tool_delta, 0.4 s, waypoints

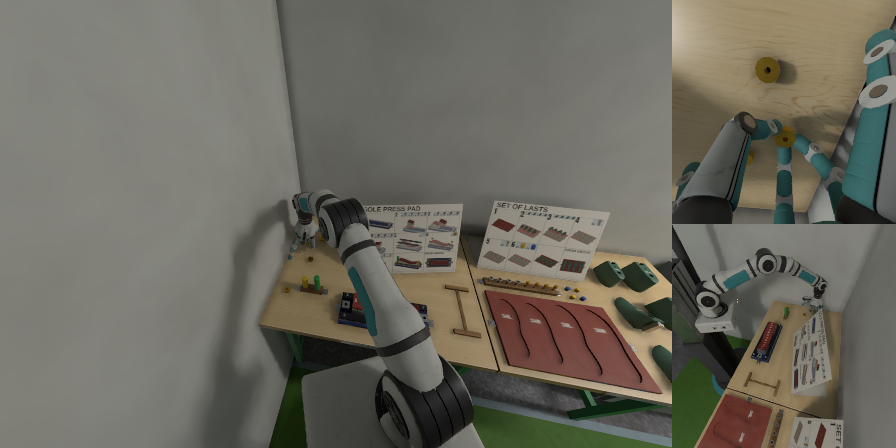R -129 802 703, 0 100 0, -57 0 82, 19, tips 0 -17 145, 112 -36 129, 11 15 146, -9 14 145, -110 -36 130. Base. Camera 1634, 0 69 72, 100 0 0

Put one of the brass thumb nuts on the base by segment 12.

R498450410500500500485t500517490i500500500m492485490r508489492l499500499 B500500500
